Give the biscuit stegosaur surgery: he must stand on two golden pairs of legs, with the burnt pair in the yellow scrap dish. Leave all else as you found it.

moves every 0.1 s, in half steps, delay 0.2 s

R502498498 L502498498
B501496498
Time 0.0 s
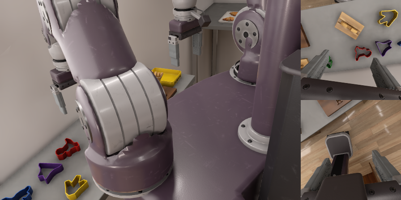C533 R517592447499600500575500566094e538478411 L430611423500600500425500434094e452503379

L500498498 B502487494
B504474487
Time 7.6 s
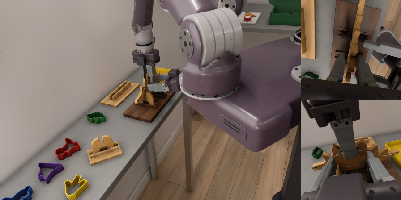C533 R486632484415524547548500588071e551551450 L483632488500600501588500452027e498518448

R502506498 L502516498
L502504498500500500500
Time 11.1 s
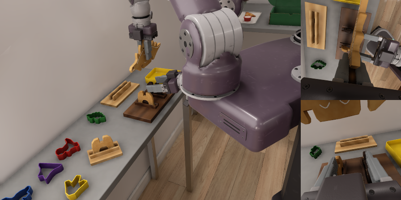C533 R485633486416526547548500588053e551552450 L483605487500600501588501452014e501501438

R515502534486502468500
R514512530481502466493
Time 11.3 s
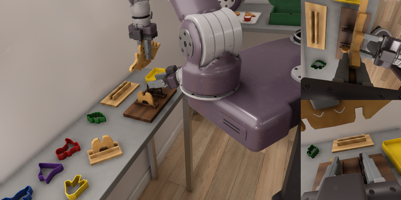C533 R486631489419535547550499587038e551547452 L483605487500600501588501452014e501500438

R507528521480502468500
R500542512480500470500
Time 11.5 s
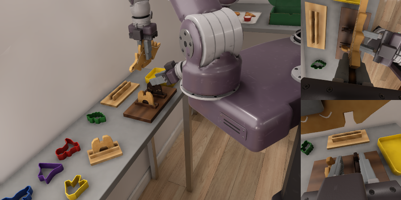C533 R487632492424547545550497587030e552541454 L483605487500600501588501452014e501500438

R497544504483500478500
R494534503488500485488
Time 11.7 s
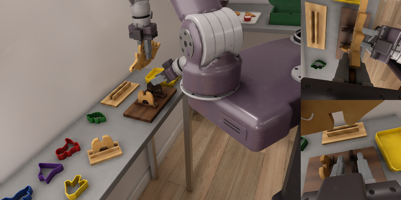C533 R488636494430558541550499587030e552538456 L483605487500600501588501452014e501500438

R494530503
R494526503
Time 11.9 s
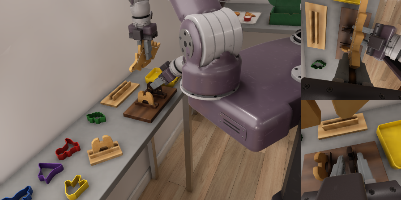C533 R487640495434565538550500587019e551539458 L483605487500600501588501452014e501500438

R498516500
hold
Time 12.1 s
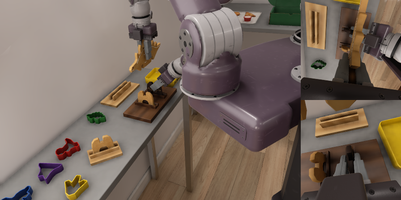C533 R486644495436567537550500587018e550542459 L483605487500600501588501452014e501500438

hold
hold
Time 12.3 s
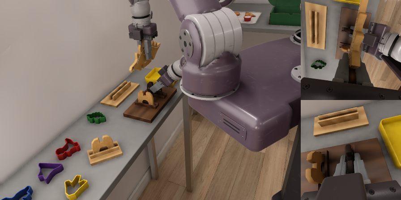C533 R486645495436567537550500587018e549544459 L483605487500600501588501452014e501500438

hold
hold
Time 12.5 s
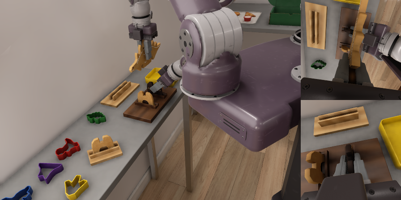C533 R486645495435567537550500587018e549544459 L483605487500600501588501452014e501500438

R502500500500500500497
hold
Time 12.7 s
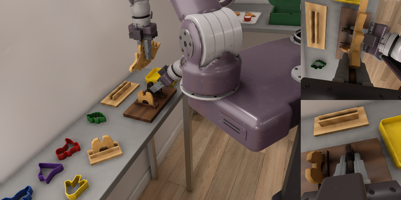C533 R486645495435567537550500587018e549544459 L483605487500600501588501452014e501500438

R502498498500500500497
R502496498
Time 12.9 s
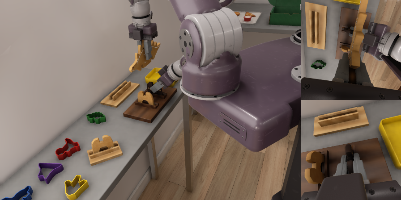C533 R486645495436567537550500587015e549544459 L483605487500600501588501452014e501500438

R502496498500500500497
hold
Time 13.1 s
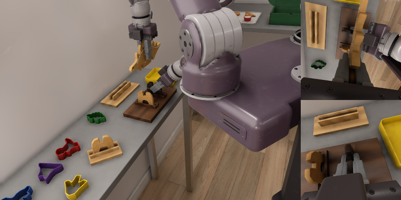C533 R486645495436567537550500587014e549544459 L483605487500600501588501452014e501500438

hold
hold
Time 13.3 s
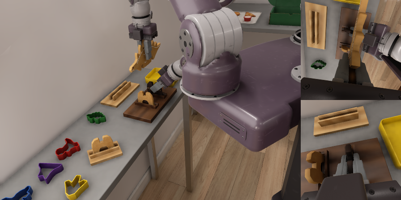C533 R486645495436567537550500587014e549544459 L483605487500600501588501452014e501500438

R502484500
R502466500
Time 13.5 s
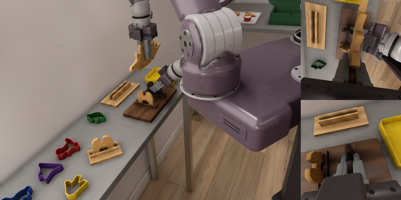C533 R486645495436567537550500587014e549544459 L483605487500600501588501452014e501500438

R503450506
R506444515
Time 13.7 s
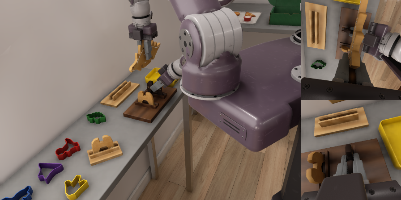C533 R486643496436567537550500587014e549543459 L483605487500600501588501452014e501500438

R516456542500498498500
R522472572500496498500
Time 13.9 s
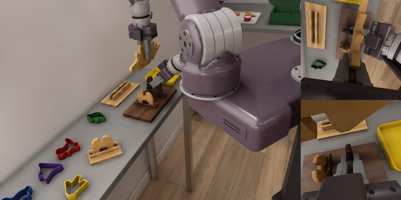C533 R486638496436567537550500587014e550538459 L483605487500600501588501452014e501500438

R526488589500496498500
R529496593500496500500
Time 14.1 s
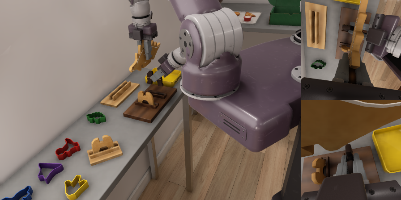C533 R487634502436568536549500587014e552534460 L483605487500600501588501452014e501500438

R529500593500496500500
R528500591500496500500
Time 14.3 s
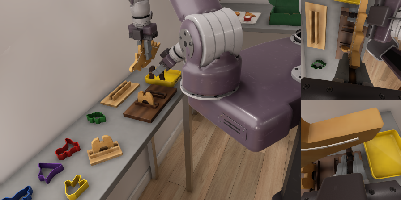C533 R490633511435568535547500588014e555534466 L483605487500600501588501452014e501500438

R528502587502496502500
R525506579502496502500
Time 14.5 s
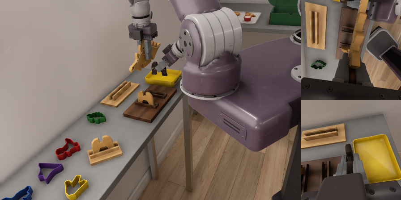C533 R493633522435568533546500589014e557536473 L483605487500600501588501452014e501500438

R517516554500496502500
R510524529
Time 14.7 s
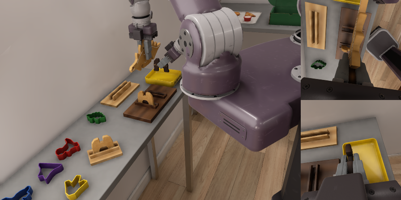C533 R495634531434568533544500590014e560538479 L483605487500600501588501452014e501500438

R503516510
hold
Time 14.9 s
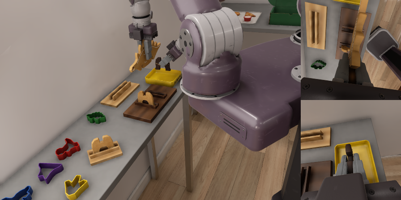C533 R497636536433567531543501590014e561541484 L483605487500600501588501452014e501500438

R501498496
hold
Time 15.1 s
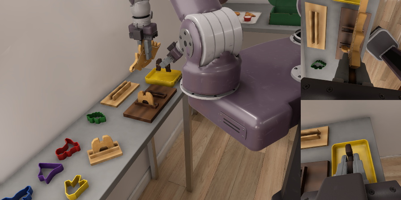C533 R497638537433567531543501590014e562544485 L483605487500600501588501452014e501500438

R501502496
R499518494502500502500
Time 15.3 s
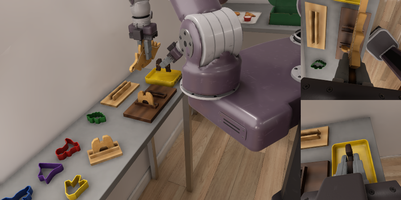C533 R497638537433567531543501590014e562544485 L483605487500600501588501452014e501500438

R499536490
R501544492
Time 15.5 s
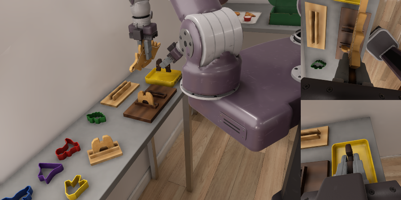C533 R497638537433567532543501590014e562544485 L483605487500600501588501452014e501500438

R501538496
R502530498
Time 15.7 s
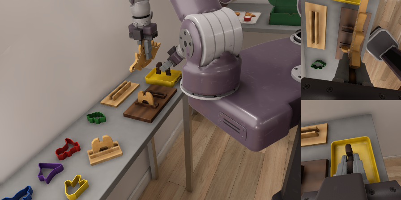C533 R497643536432566532543500590014e561548484 L483605487500600501588501452014e501500438

R502520498
R502508498
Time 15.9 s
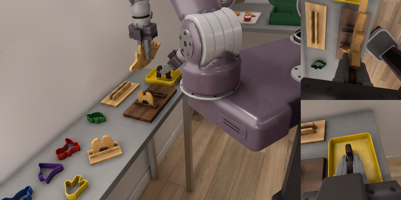C533 R497647536432567532543500590014e561552485 L483605487500600501588501452014e501500438

hold
hold
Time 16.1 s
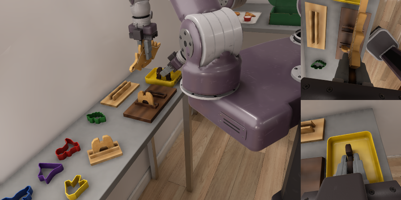C533 R496649536432566532543500590014e561555485 L483605487500600501588501452014e501500438

R503504496500500500514
hold
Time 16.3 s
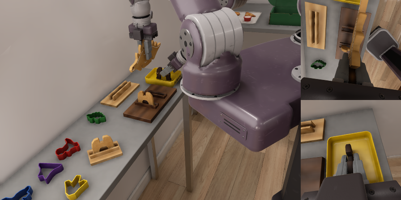C533 R496649536432566532543500590014e561555485 L483605487500600501588501452014e501500438

hold
hold
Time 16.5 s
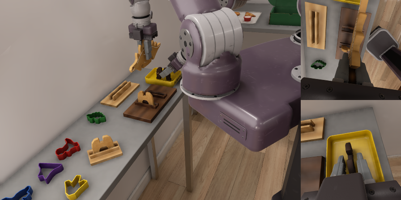C533 R497650536432566532543500590028e561555485 L483605487500600501588501452014e501500438

R503494496
R515480490
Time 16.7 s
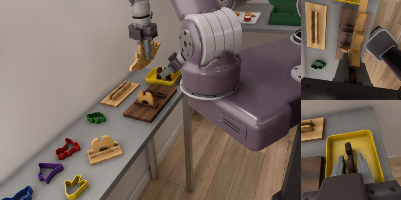C533 R497650536432566532543500590028e561555484 L483605487500600501588501452014e501500438

R530466484500500500504
R543454476
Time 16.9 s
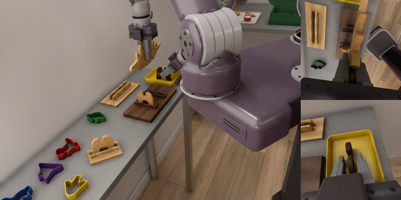C533 R497649535432566532543500590028e561555484 L483605487500600501588501452014e501500438

R546448468500498500505
R529448448500494500500
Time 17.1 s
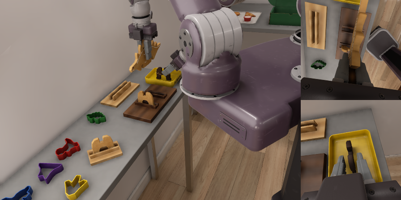C533 R501645534432566532543500590028e563551484 L483605487500600501588501452014e501500438

R504454425500488500500
R478464408500482500500
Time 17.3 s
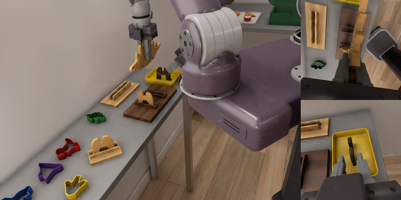C533 R505640530432566532543500590029e565543483 L483605487500600501588501452014e501500438

R461472402500478500500
R454476397500478500500
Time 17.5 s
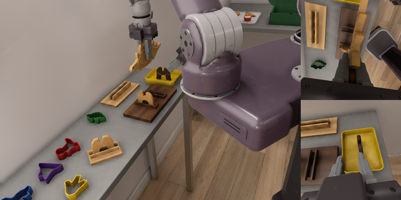C533 R505635522431566529538499592033e565537480 L484605487500600501588501452014e501500438

R454476395498478500500
R454474397498478500500
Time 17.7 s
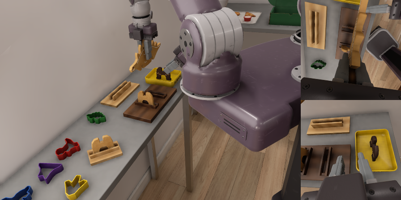C533 R500633512429566524531499595033e563533476 L483605487500600501588501452014e501500438

R454474397498476500500
R456476397498476500500
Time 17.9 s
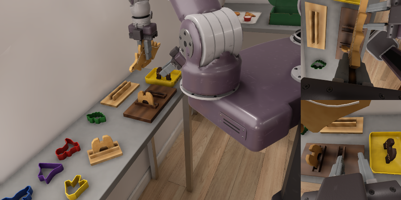C533 R495630502427566518524500597033e560530472 L483605487500600501588501452014e501500438

R456478397498478500500
R454480395498478500500
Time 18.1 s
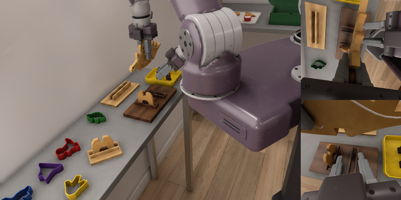C533 R491628491426566512516500599033e557527467 L483605487500600501588501452014e501500438

R454484395498476500500
R454490395498476500500
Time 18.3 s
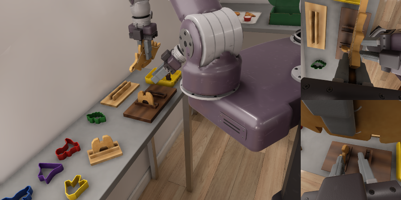C533 R486626481425566507509500600033e554525462 L483605487500600501588501452014e501500438

R454494395498476500500
R454502397498476500500
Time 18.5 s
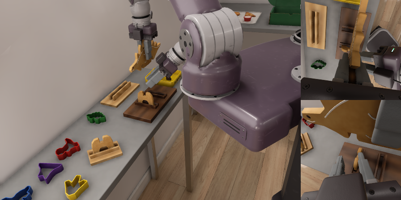C533 R481624470425566500501501600033e551524457 L483605487500600501588501452014e501500438

R454508399498478500503
R452512399498478500500
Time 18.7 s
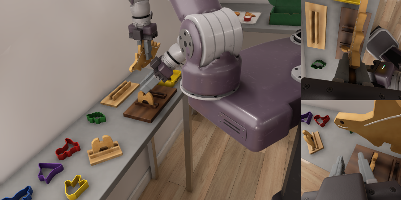C533 R476624459425566494493501600033e548524452 L483605487500600501588501452014e501500438

R454516399500478500500
R455518401500478500500
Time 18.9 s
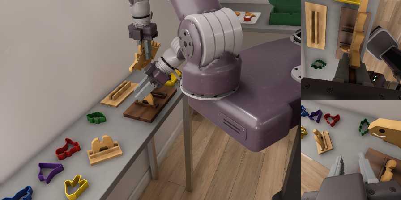C533 R471625449426567488485502599036e545525447 L483605487500600501588501452014e501500438

R455520401500478500500
R453520407500480500500
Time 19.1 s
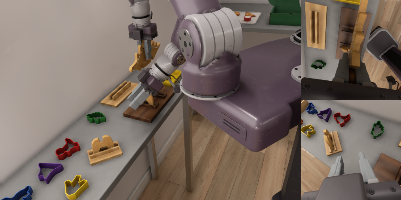C533 R466627439428567482478501597036e541528442 L483605487500600501588501452014e501500438

R455522419502484502500
R462524441502490502500
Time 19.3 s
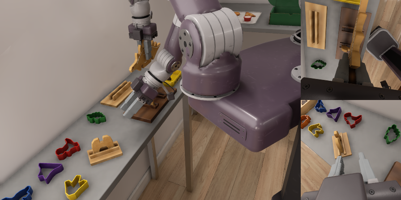C533 R460630429429567477470502595036e538531438 L483605487500600501588501452014e501500438

R471524462500494500500
R485514482
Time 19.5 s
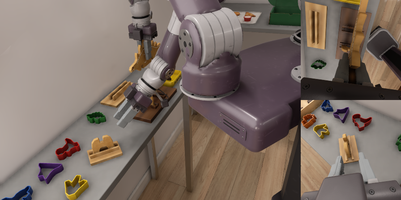C533 R456632421430567474465501594036e535535433 L483605487500600501588501452014e501500438

hold
R502498500500500502500
